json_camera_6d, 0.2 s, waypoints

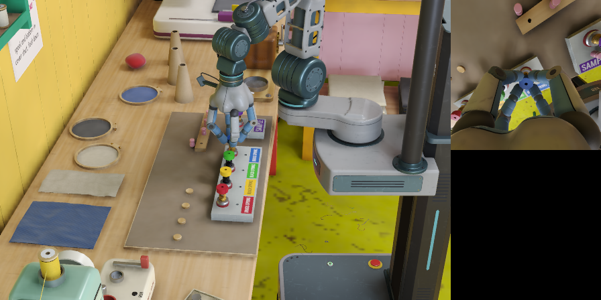R 16 -34 1944, 1 85 53, 99 -8 11, 21, tips 0 -19 158, 20 0 157, 0 21 157, -20 0 157. Base. Camera 1096, -1 -84 -54
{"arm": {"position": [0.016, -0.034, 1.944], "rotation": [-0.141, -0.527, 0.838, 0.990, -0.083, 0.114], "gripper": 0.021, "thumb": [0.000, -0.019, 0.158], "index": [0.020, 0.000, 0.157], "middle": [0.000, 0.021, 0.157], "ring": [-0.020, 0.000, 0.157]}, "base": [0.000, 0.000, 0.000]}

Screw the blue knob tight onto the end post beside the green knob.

{"arm": {"position": [0.016, -0.034, 1.943], "rotation": [0.329, -0.510, 0.795, 0.944, 0.162, -0.287], "gripper": 0.007, "thumb": [0.000, -0.009, 0.153], "index": [0.003, 0.001, 0.149], "middle": [0.001, 0.003, 0.148], "ring": [-0.005, 0.001, 0.149]}, "base": [0.000, 0.000, 0.000]}
